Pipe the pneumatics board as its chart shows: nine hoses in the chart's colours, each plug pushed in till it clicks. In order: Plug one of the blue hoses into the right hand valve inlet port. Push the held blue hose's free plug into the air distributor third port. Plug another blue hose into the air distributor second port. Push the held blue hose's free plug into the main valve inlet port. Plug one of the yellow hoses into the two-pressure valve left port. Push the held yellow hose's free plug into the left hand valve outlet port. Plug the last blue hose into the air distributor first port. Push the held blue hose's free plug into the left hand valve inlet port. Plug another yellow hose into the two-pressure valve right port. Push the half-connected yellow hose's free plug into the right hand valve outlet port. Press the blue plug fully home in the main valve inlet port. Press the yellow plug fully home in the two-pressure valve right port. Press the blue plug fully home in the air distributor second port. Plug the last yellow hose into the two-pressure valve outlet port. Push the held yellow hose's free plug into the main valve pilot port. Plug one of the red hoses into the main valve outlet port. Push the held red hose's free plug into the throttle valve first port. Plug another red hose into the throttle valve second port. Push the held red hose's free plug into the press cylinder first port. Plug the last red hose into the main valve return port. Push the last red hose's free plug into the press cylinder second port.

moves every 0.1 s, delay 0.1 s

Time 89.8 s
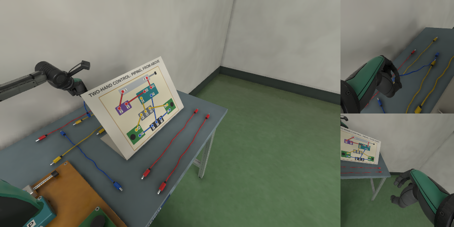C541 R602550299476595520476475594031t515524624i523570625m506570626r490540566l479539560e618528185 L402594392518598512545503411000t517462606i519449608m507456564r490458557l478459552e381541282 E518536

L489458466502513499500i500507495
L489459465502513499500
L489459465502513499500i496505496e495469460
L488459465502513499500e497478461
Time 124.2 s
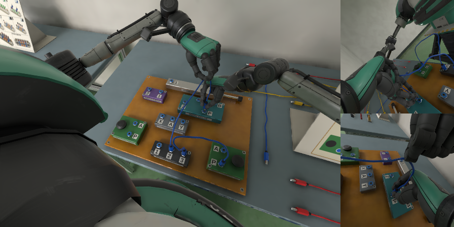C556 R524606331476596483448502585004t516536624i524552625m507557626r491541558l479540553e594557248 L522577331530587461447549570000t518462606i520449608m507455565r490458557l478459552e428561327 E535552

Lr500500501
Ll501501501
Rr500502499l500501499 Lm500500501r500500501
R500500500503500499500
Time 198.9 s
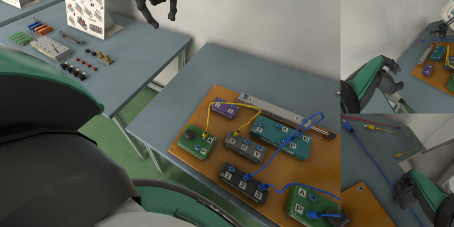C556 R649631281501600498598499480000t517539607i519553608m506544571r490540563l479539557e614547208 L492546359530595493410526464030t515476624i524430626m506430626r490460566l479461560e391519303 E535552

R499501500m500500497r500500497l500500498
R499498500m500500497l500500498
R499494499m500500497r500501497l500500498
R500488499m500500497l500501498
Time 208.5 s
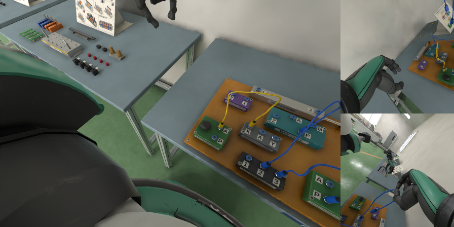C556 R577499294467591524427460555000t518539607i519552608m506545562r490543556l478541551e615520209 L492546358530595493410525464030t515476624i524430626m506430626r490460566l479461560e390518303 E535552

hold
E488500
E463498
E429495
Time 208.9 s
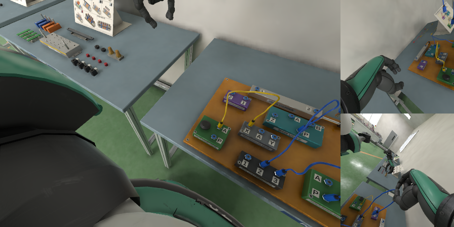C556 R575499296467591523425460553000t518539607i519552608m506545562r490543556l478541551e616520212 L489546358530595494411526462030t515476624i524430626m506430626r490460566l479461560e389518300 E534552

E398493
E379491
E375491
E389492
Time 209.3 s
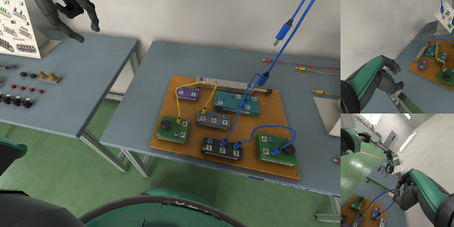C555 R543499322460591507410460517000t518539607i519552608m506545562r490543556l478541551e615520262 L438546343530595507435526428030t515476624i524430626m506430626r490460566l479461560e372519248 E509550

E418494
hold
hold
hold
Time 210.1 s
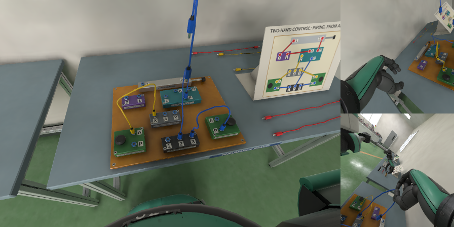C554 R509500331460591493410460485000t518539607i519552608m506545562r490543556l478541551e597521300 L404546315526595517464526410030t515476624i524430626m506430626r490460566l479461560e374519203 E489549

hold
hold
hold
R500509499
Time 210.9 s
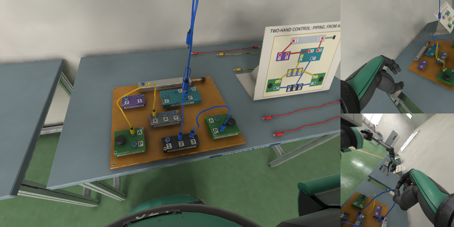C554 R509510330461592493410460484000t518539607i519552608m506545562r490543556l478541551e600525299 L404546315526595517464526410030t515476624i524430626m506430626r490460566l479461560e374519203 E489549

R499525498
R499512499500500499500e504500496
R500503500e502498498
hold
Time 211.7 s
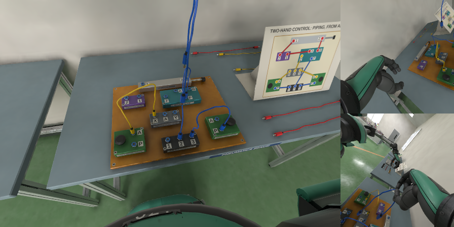C554 R509520330462592493409462483000t518539607i519552608m506545562r490543556l478541551e603529296 L404546315526595517464526410030t515476624i524430626m506430626r490460566l479461560e374519203 E489549

L501500500
L503500501499500498500
L508501501497499495500
L514502502496499493500e497509508
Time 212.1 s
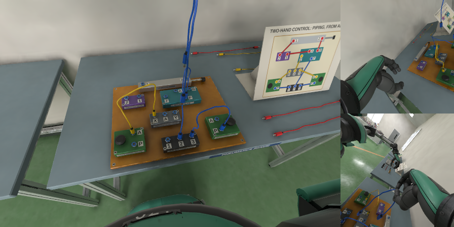C554 R509520330462592493409462483000t518539607i519552608m506545562r490543556l478541551e603529296 L405547315528595516465525410030t515476624i524430626m506430626r490460566l479461560e374520204 E489549

L520502504494499491500e495514513
L525502505492499489500e494517517
L530502505490498488500e494516521
L536501505488498488500
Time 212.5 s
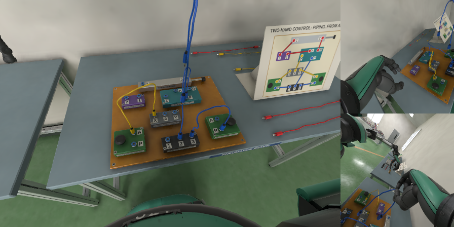C554 R509519330462592493409462483000t518539607i519552608m506545562r490543556l478541551e603529296 L415547316541591506470520407030t515476624i524430626m506430626r490460566l479461560e372524209 E489549

L542499505486499488500
L548498505484499488500e497517537
L552497505483498490500e500511539
L555495503482498493500e503507544
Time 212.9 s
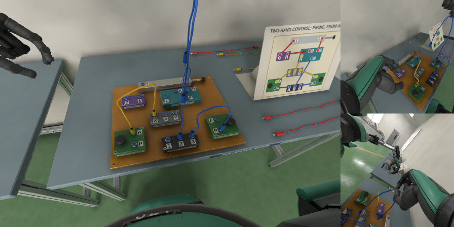C554 R509520330462592493409462483000t518539607i519552608m506545562r490543556l478541551e604529296 L435547317557582488474503403030t515476624i524430626m506430626r490460566l479461560e371533222 E489549

L558495500481497496500e507502548
L559495497481495500500e511497550
L559495494482494503500e515491550
L558497492483492506500e519484549
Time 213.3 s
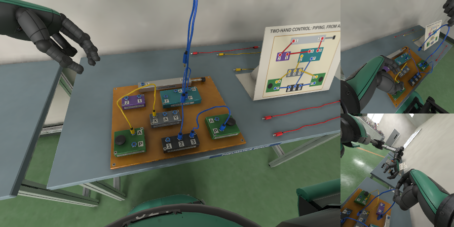C554 R509520330462592493409462483000t518539607i519552608m506545562r490543556l478541551e603529296 L461545316560574469479476405030t515476624i524430626m506430626r490460566l479461560e374534243 E489549

L555499490485489510500e524478548
L551501489488487513500e529474546
L546504489492485514500e531471540
L540506489497483515500e534467534
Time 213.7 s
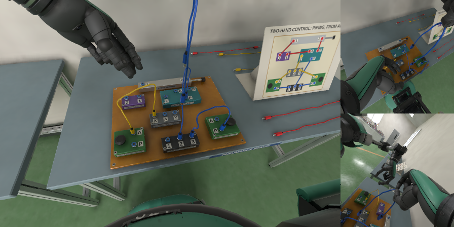C554 R509520330462592493409462483000t518539607i519552608m506545562r490543556l478541551e603529296 L484545311553576463501456410030t515476624i524430626m506430626r490460566l479461560e384525264 E489549

L533507490501482516500e537464528
L527508492504481515500e539465523
L522508494507481514500e537466517
L517508496509482512500e537468512
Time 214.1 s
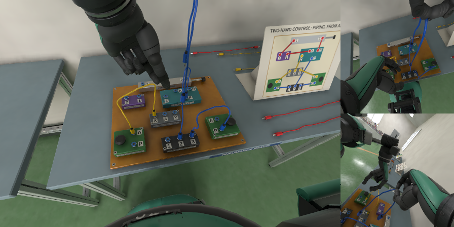C554 R509520330462592493409462483000t518539607i519552608m506545562r490543556l478541551e603529296 L497549308542588479535462414031t515476624i524430626m506430626r490460566l479461560e400510277 E489549

L513506498511483510500e535471508
L509505499512484509500e532475505
L506504500513486508500e530479503
L504502501512489506500e525481500
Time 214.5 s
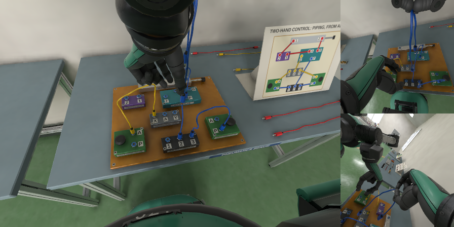C554 R509520330462592493409462483000t518539607i519552608m506545562r490543556l478541551e603529296 L501552308531595504560484422031t515476624i524430626m506430626r490460566l479461560e415497281 E489549

L502501501510492504500e520485498
L501500501508494503500
L500500501505496502500
L501499501503498501500
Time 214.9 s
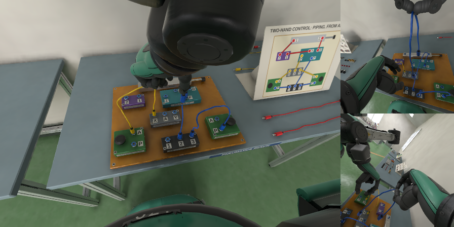C554 R509520330462592493409462483000t518539607i519552608m506545562r490543556l478541551e603529296 L502553310523595521569499428031t515476624i524430626m506430626r490460566l479461560e424491280 E489549

hold
hold
L501507501
L502516502e505503504
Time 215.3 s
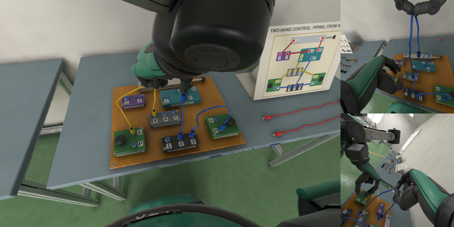C554 R509520330462592493409462483000t518539607i519552608m506545562r490543556l478541551e603529296 L502553310523595523570500429031t515476624i524430626m506430626r490460566l479461560e426490280 E489549

L504526504e509506507
L505531505
L504528504
L502519503
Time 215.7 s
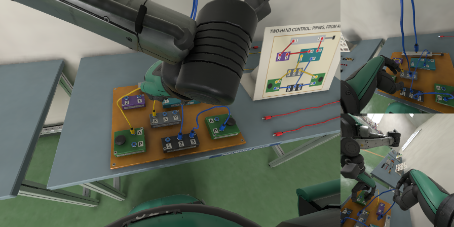C554 R509520330462592493409462483000t518539607i519552608m506545562r490543556l478541551e603529296 L504565312523595523570500429031t515476624i524430626m506430626r490460566l479461560e429493284 E489549

L501509501
hold
L500500499
hold
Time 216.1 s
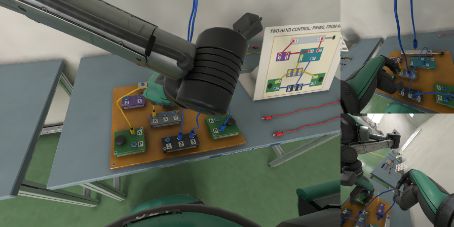C554 R509520330462592493409462483000t518539607i519552608m506545562r490543556l478541551e603529296 L504568313523595523570500429031t515476624i524430626m506430626r490460566l479461560e431496285 E489549

L500501501
L502504506501500501500
L504508511501500503500
L507511515501500503500
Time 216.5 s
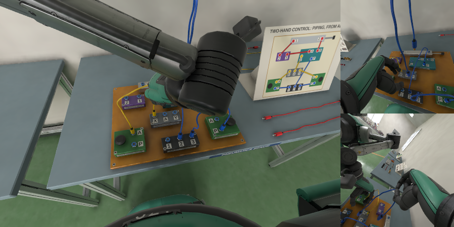C554 R509520330462592493409462483000t518539607i519552608m506545562r490543556l478541551e604529296 L505570314522595523570502429031t515476624i524430626m506430626r490460566l479461560e432496286 E489549

L509511516
L509508512501500501500
L507505508
hold
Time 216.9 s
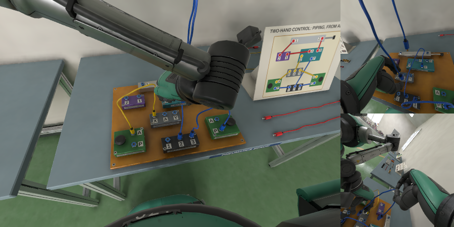C554 R509520330462592493409462483000t518539607i519552608m506545562r490543556l478541551e603529296 L509574320519595524570504429031t515476624i524430626m506430626r490460566l479461560e437499288 E489549

hold
hold
L500500500
Lt500498500i500504500m500503500
L501499500t500495500i500507500m500506500
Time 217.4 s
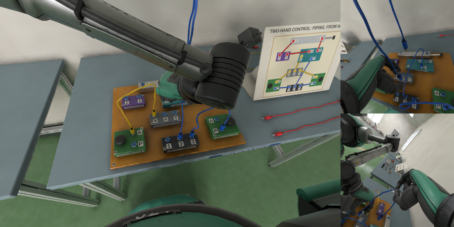C554 R509520330462592493409462483000t518539607i519552608m506545562r490543556l478541551e603529296 L509574321519595525570504429031t515476624i524430626m506430626r490460566l479461560e439500288 E489549

hold
Lt500496500i500507499m500506499
Lt500496500i500507499m500506499
Li500506500m500505500
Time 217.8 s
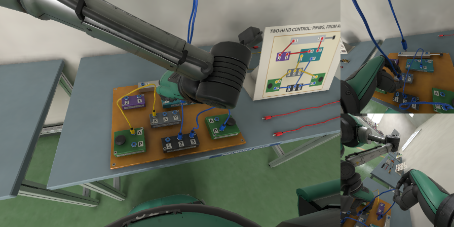C554 R509520330462592493409462483000t518539607i519552608m506545562r490543556l478541551e603529296 L509574321519595525570504429019t515471624i524438626m506437625r490460566l479461560e439500288 E489549

Lt500496500i500504500m500504500
Lt500496500i500505500m500504500
Lt500496500i500506500m500505500
Lt500501500i500501500
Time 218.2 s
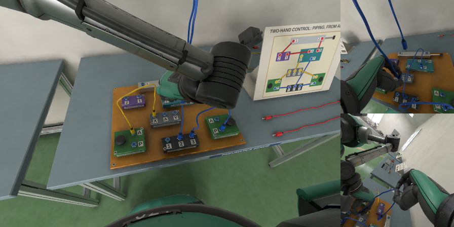C554 R509520330462592493409462483000t518539607i519552608m506545562r490543556l478541551e603529296 L509574321519595525570504429010t515468624i524444626m506443625r490460566l479461560e439500288 E489549

Lm500505500
Lt500493498i499504498m500501499
Lt501485496i499508498m500503498r500500498l500500498
Lt501483495i498509497m500503497r500500497l501500497
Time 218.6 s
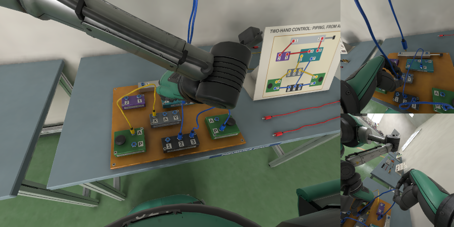C554 R509520330462592493409462483000t518539607i519552608m506545562r490543556l478541551e603529296 L509574321519595525570504429008t515469625i524445626m506446626r490460566l479461560e439500288 E489549

Lt501486496m500505497
R499499499 Lm499507496r500500497l501499497
R494499492 L494498493500501500500t502488496r500500497e494495497
R486500483 L487498485499504500500t502487496l500500498e485492494
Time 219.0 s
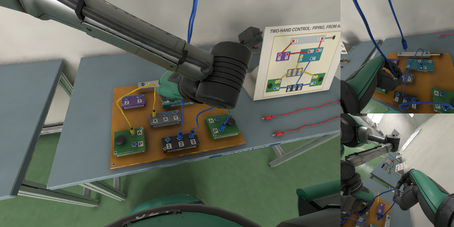C554 R509520330462592493409462483000t518539607i519552608m506545562r490543556l478541551e603529296 L509574321519595525570504429005t514465624i524447625m506444625r490460563l479461556e439500288 E489549

R478501475500499499500 L479499477499507500500r500500497l500500498
R473504470 L474501472499509501500l500500498
R478513476 L480511479498509501500t502486495i498508497m500508496r500499497l500499498
R489525488500500500500 L490523490498507501500t503484495i498509497m500509496l500499498
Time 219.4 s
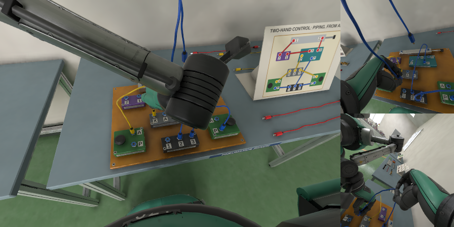C554 R500521320463593493409463482000t518539607i519552608m506545562r490543556l478541551e602529297 L501574312521595522563504422004t514465624i524447625m506445625r490460559l479460554e429496285 E489549

R498533497e508509492 L498530498498506501500e493527511
R501536500500499500500e509509491 L501532501499506501500r499499499e491540514
R500536500 L500534502499506500500l500499499e491543513
R498535498500500499500 L499534501499506500500e490544509
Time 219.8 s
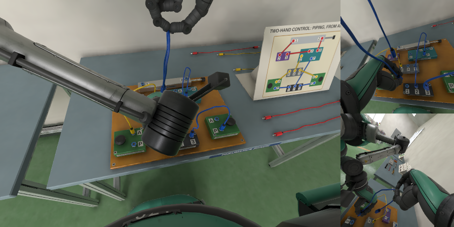C554 R497534316463593493409463481000t518539607i519552608m506545562r490543556l478541551e605532294 L498586309522596517554502416004t515465624i524447626m506445625r490459557l479459552e424507289 E489549

R498534498 L499533501499506500500r500499499e490541506
R500534499 L499532500499506501500e495529503
R501529500 L500528500500505501500e500517502
R501519501 L501519500500504500500
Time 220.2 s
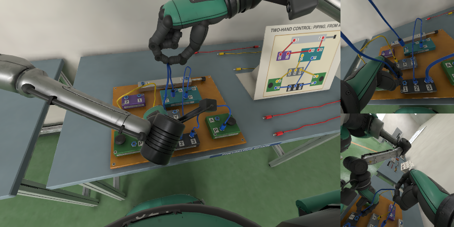C554 R497549316464593492409463481000t518539607i519552608m506545562r490543556l478541551e608536291 L499600309522597513546501411004t515465624i524447626m506445625r490458556l478458551e421523291 E489549

R500512500 L500511499
L499503500
R500500500
L500500500
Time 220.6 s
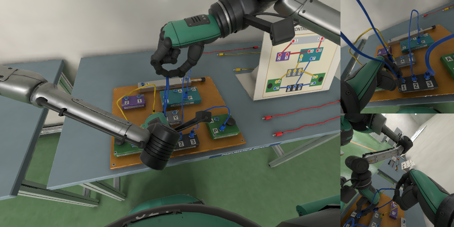C554 R497555316464593492409463481000t518539607i519552608m506545562r490543556l478541551e609538290 L499606309523597512543501410004t515465624i524447626m506445625r490458556l478458551e421526292 E489549

hold
hold
hold
hold
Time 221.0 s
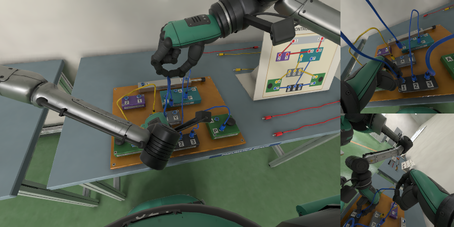C554 R497555316464593492409463481000t518539607i519552608m506545562r490543556l478541551e609538290 L499607309523597512543501410004t515465624i524447626m506445625r490458556l478458551e421526292 E489549

hold
hold
hold
hold
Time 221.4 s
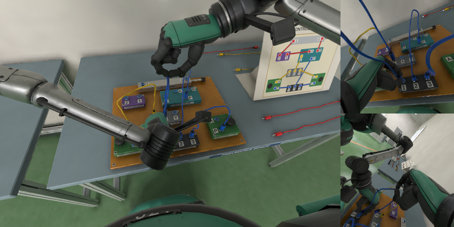C554 R497555316464593492409463481000t518539607i519552608m506545562r490543556l478541551e609538290 L499607309523597512543501410004t515465624i524447626m506445625r490458556l478458551e421526292 E489549

hold
hold
hold
hold
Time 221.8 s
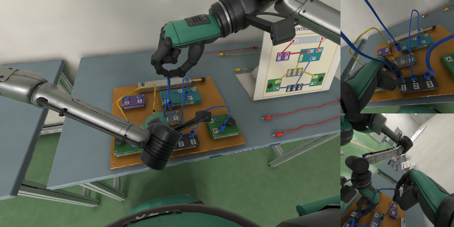C554 R497555316464593492409463481000t518539607i519552608m506545562r490543556l478541551e609538290 L499607309523597512543501410004t515465624i524447626m506445625r490458556l478458551e421526292 E489549

hold
hold
Li497510496m499510495r500499500
hold
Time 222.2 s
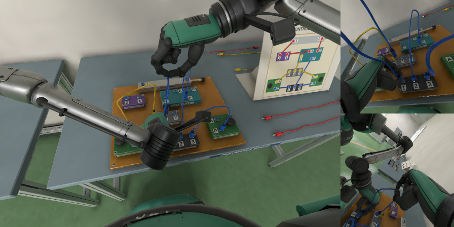C554 R497555316464593492409463481000t518539607i519552608m506545562r490543556l478541551e609538290 L499607309523597512543501410004t515465624i524447626m506445625r490458556l478458551e421526292 E489549

hold
hold
hold
R500501500 L501500499501500502500
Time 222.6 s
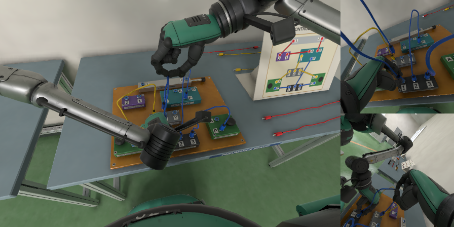C554 R497555316464593492409463481000t518539607i519552608m506545562r490543556l478541551e609538290 L499607309523597512543501410003t515465624i524448626m505445625r490457556l478458551e421526292 E489549

R500503500 L501501499502500505500e508507503
R500504500 L502501499502500506500e508511503
R500505500 L502501499502500505500
R500506499 L501502499502500503500e504511501
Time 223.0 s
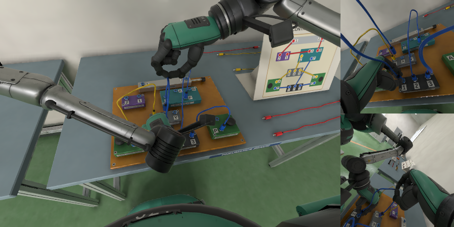C554 R497556316464593492409463481000t518539607i519552608m506545562r490543556l478541551e609539290 L499607309517598514543505410003t515465624i524448626m505445625r490457556l478458551e424529293 E489549

R500508499 L500504499e498513500
R500509500 L499505500e497512499
R500508500 L499505501e497511499
R500505500 L500504500
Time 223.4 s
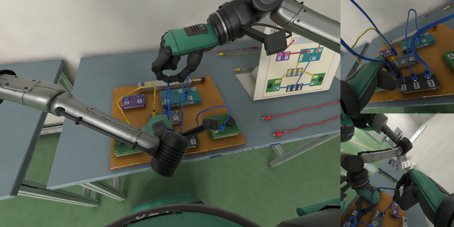C554 R497559316464593492409463481000t518539607i519552608m506545562r490543556l478541551e609540289 L499608309515598516543508410003t515465624i524448626m505445625r490457556l478458551e425533293 E489549

hold
hold
hold
L500504500
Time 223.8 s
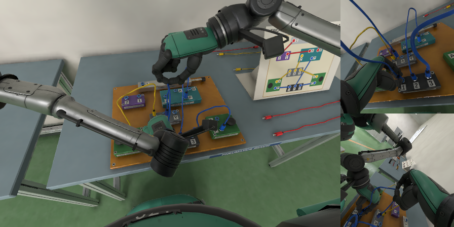C554 R497561316464593492409463481000t518539607i519552608m506545562r490543556l478541551e609540289 L499609309515598516543508410003t515465624i524448626m505445625r490457556l478458551e424535293 E489549

L500507500
L500510500
L500512499e499514498
L500513499t501485495e498517498
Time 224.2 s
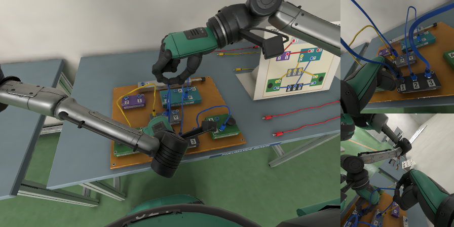C554 R497561316464593492409463481000t518539607i519552608m506545562r490543556l478541551e609540289 L499611310515598516543508410003t515465624i524448626m505445625r490457556l478458551e424536293 E489549

L500511499e498515498
Lt501483494i498508496m501507496
hold
L500508500
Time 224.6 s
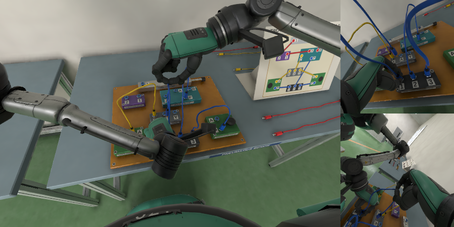C554 R497560316464593492409463481000t518539607i519552608m506545562r490543556l478541551e609540289 L499612309515597516543509410003t515464624i524448625m505445625r490457556l478458551e423541292 E489549

hold
hold
L500504501
L500500501
L500499501
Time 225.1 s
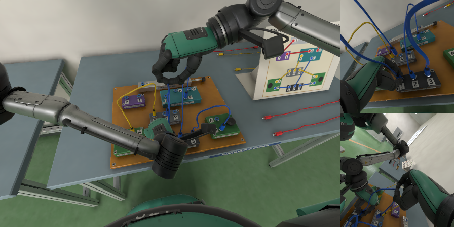C554 R497560316464593492409463481000t518539607i519552608m506545562r490543556l478541551e609540289 L499612309515598516543508410003t516464624i525448625m506444625r490457556l478458551e423541292 E489549

L500498501
hold
hold
L500499501t501488496i498506498m499507497
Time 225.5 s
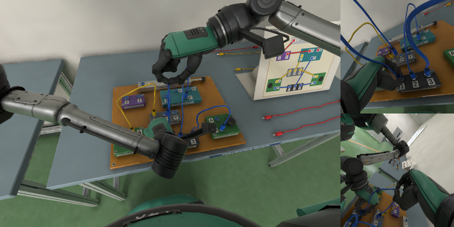C554 R497560316464593492409463481000t518539607i519552608m506545562r490543556l478541551e609540289 L499612309515598515543508410003t516464624i525448625m506444625r490457556l478458551e423541292 E489549

L500500501t500496499i499502499m500502499
Lt500501500i500499500m500499500
Lt500501500i500499500m501498500
Lt500502500i500498500m500497500
Lt500502500i500498500m500497500
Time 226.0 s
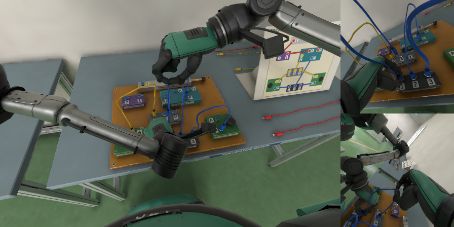C554 R497560316464593492409463481000t518539607i519552608m506545562r490543556l478541551e609540289 L499612309515598516543508410007t516466624i525446625m506443625r490457556l478458551e423541292 E489549

Lt500505500i501492500m500494500r500501501l500501501
Lt500511500i500486500m500490500r500502504l500500503
Lt500509500i499488500r500501503l500501504
Lt500504500r500501507l501503504
